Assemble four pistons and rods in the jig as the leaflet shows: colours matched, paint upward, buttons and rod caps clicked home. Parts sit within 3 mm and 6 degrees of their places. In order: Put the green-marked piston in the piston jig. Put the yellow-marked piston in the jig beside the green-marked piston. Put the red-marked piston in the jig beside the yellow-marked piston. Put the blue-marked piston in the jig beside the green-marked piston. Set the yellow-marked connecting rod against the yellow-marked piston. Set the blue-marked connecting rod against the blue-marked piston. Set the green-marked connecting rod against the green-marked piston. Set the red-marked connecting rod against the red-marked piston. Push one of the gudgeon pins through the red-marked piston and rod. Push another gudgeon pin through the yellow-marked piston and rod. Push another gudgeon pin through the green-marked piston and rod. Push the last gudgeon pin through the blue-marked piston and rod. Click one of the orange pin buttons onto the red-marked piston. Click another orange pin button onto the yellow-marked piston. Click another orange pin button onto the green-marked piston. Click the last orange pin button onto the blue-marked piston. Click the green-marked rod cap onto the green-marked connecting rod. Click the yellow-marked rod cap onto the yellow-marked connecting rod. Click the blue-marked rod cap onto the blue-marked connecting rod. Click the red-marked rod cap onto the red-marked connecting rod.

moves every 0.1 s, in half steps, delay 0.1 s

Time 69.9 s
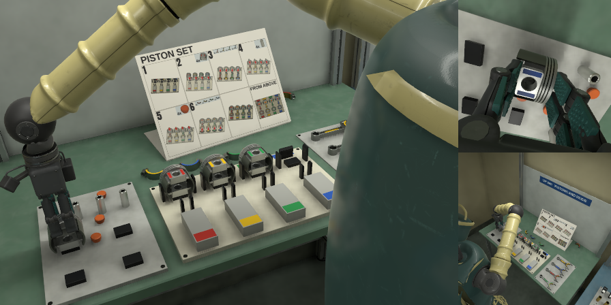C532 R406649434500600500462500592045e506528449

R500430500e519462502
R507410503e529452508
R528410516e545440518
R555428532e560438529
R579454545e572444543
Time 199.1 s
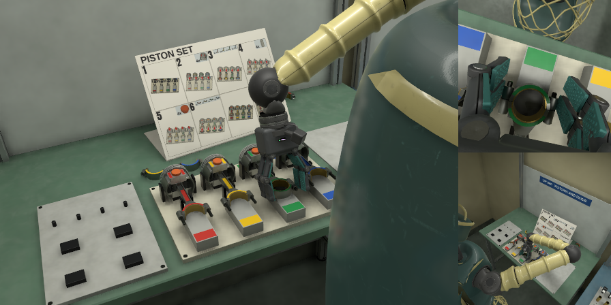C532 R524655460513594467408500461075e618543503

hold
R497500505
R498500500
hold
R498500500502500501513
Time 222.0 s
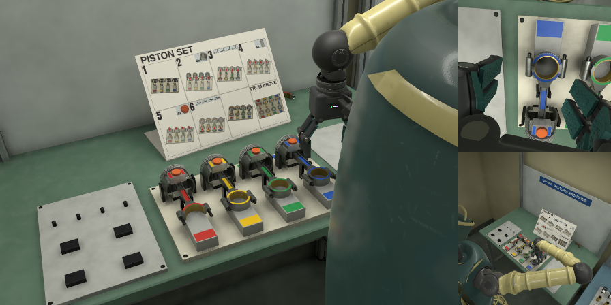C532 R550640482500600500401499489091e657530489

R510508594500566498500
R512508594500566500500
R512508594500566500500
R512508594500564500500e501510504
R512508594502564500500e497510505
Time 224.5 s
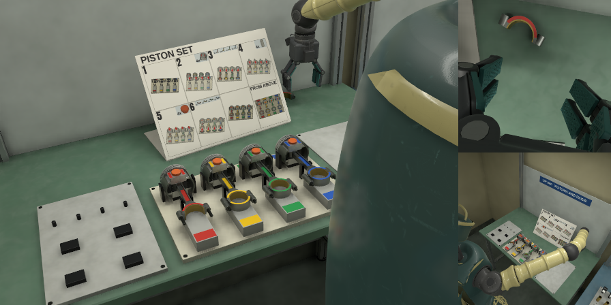C532 R549652600499600503598501520091e612546504

R468522514504522499500e458526504
R488512503502508500500
R496504499
hold
hold
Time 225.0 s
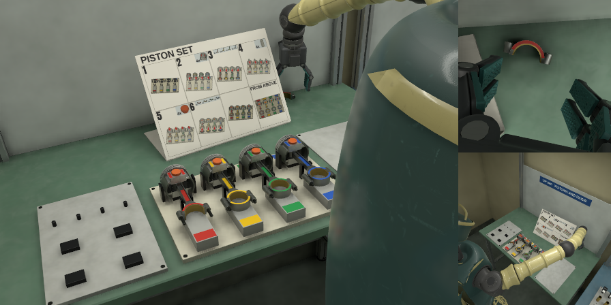C532 R543656603500600505600500505091e601552505

hold
hold
R493504504
R485512508500500502500
R478522511
R478526511500500502500
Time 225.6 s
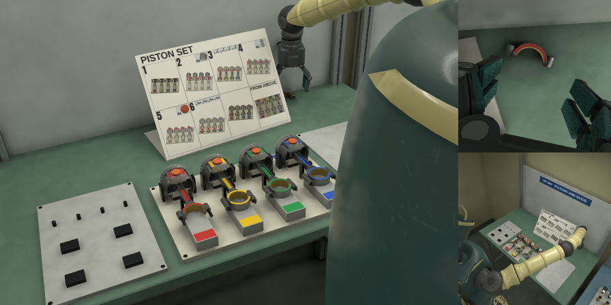C532 R542657604499600505600500505091e599554505

R485532506
R493530504
R498524500
R500518498
hold
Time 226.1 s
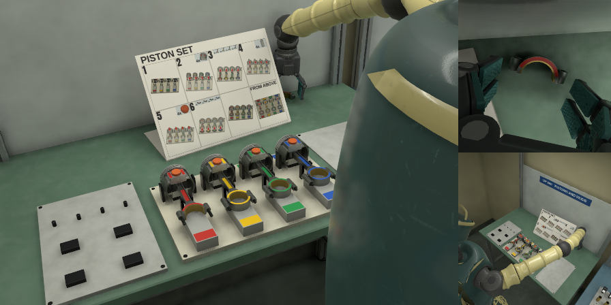C532 R539665606498600505600501505091e594562506

hold
hold
R498498499500500500460
R498498499500498500460
R500500498500498500460
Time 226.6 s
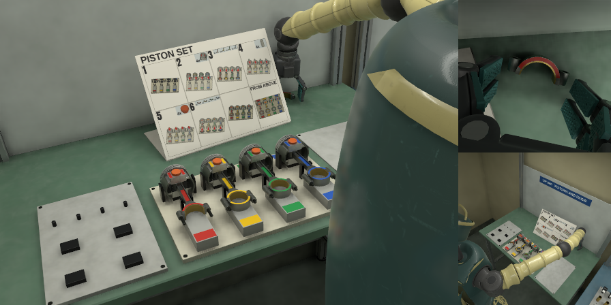C532 R539666606498600505600501505089e594563506

R500498500500500500460
R500498500500502500490
R500500500500500500490
R500500498500500500490
hold
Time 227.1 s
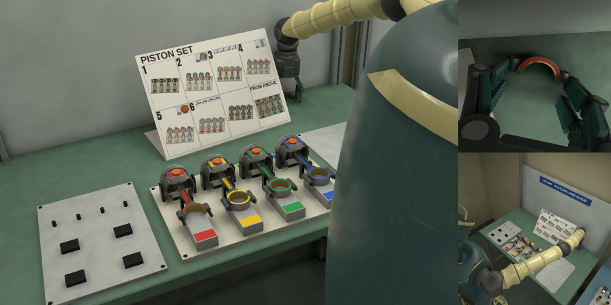C532 R539666606498600505600501506075e593563506

hold
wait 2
R503482497
R511466493
R525450484500496500500
R539446472500492500500e567442498
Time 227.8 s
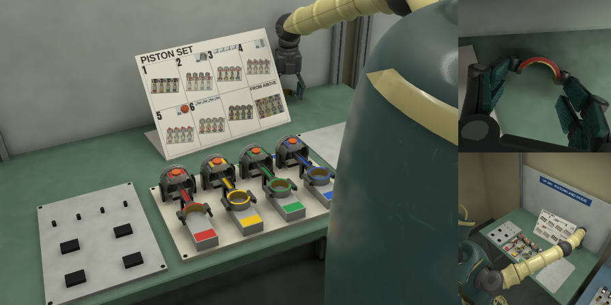C532 R540662605498600505600501506075e596559506

R558448459500486500500e597434491
R576456447498478500500
R583460435498474500500
R579462426498470500500
R559462412498462499500e612452469
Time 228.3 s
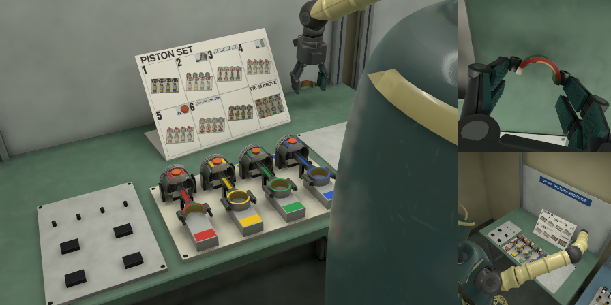C532 R558650592497600505597502524075e621542503

R534464401498456499500e599462468
R506472394498450499500e576468472
R482478391498448499500e552476477
R466482391498446499500e535480481
R460484392498446499500e525482486
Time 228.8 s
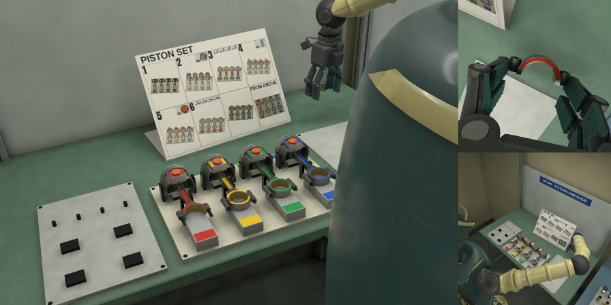C532 R562643565496600504578501562075e645531494

R458484393498446500500e520482487
R456484393498446500500e514486490
R454486394498444500500e505492495
R451488397498444499500e495488497
R445492398498442500500e482490502
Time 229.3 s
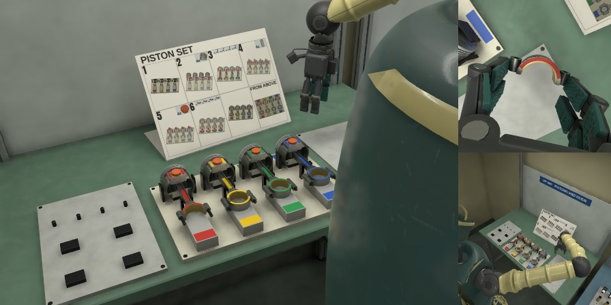C532 R550639537495600501538501592075e650526491

R440496401500440500500e473490506
R434500403500438500500e459490510
R430502406498438500500e449492512
R429502408498438500500e444494513
R429504410498438500500e438494515
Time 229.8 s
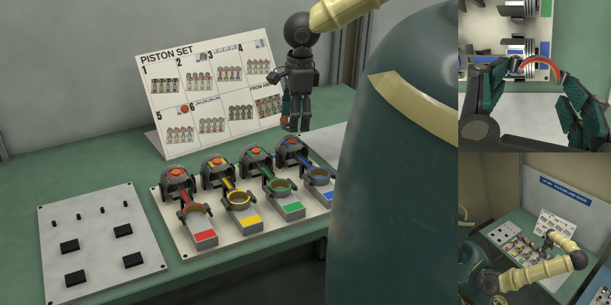C532 R534639511495600498483501598075e641523493

R429504410500438500500e431494514
R429504410500438500500e427496513
R429504408498438500500e422498510
R427502410498438500500e418498509
R429502410499438502500e415500506
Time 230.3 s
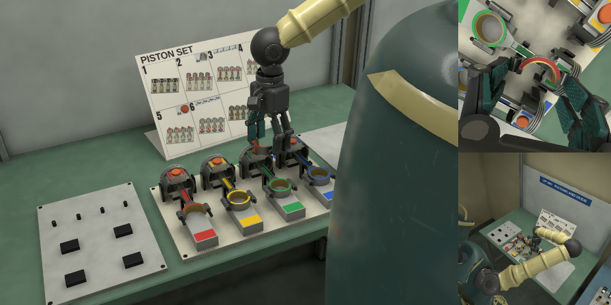C532 R515640487498600496431501573075e621521496

R429504410499438502500e413502504
R429504408500438500500e408506501
R429504410500438500500e405506498
R429504410498438500500e404508494
R430504412499438502500e403510490
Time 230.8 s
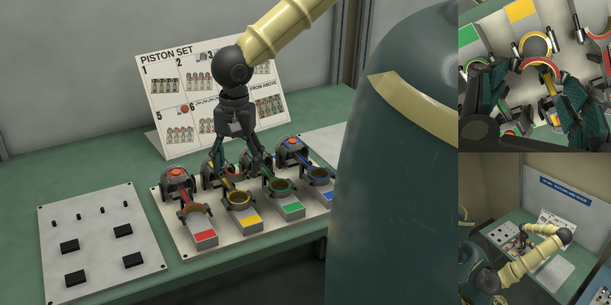C532 R496641463500600496403501522075e596522497

R432506411499438502500e405512488
R432510413500440502500e402516484
R438522422500446500500e406526483
R450534436498458500500e421530486
R472540461498476500500e449530494
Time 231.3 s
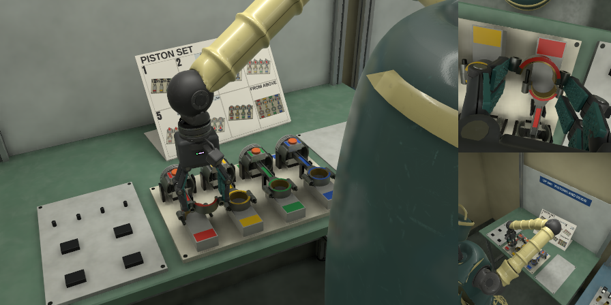C532 R478646441503600496405502468075e569525493

R491534488500490502500
R500520500
hold
hold
hold
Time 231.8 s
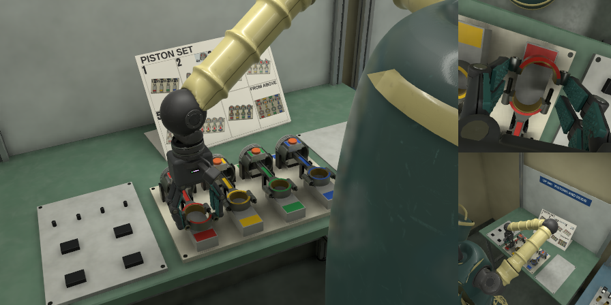C532 R476652438502600496408501461075e561530492

R504508499
R506518499498502499500
R504522499
R500518500
R500510500
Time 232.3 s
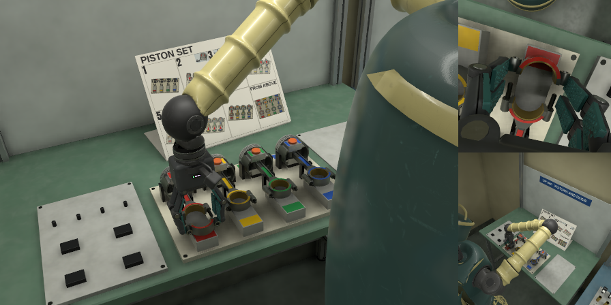C532 R476655438503600495407501462075e561532493

R500502500500500500513
hold
hold
hold
hold
hold
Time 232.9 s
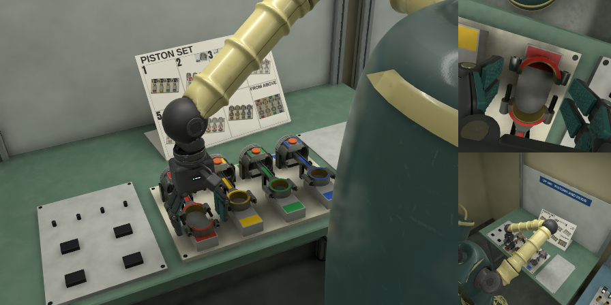C532 R476656438503600495407501462088e560532493

R504500489502500501500
R509500477505500503500e493494496
R513500466505500503500
R514498464505500503500
R513498468505498503500
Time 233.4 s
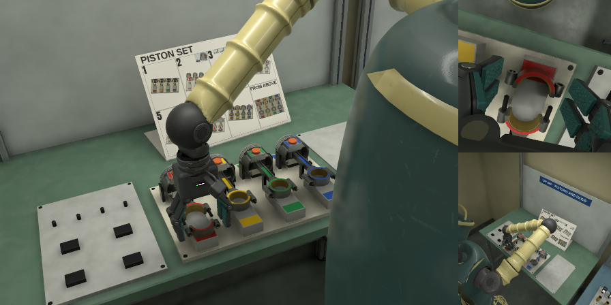C532 R478656433501600498407500462088e559531492

R510500475
R505500486
hold
R500500500
hold
R500500500500500500460
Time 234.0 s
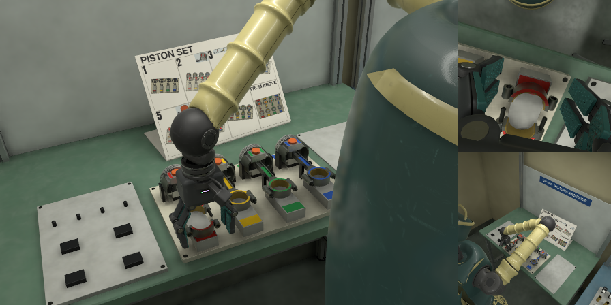C532 R480656429500600500408500461088e556529490

R500500500500500502460
R500500500500500500460
hold
hold
R500500498500500500460
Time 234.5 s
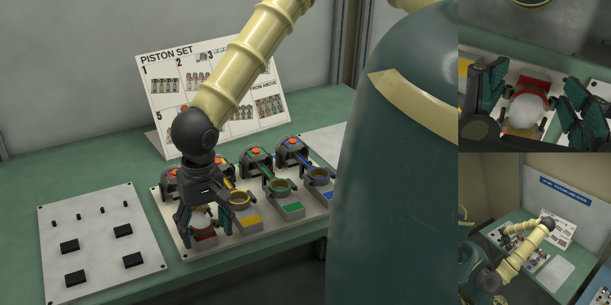C532 R480656429500600500408500461075e556529490

R500500498500500502490
R500500498500500502490
R500500500500500500490
hold
hold
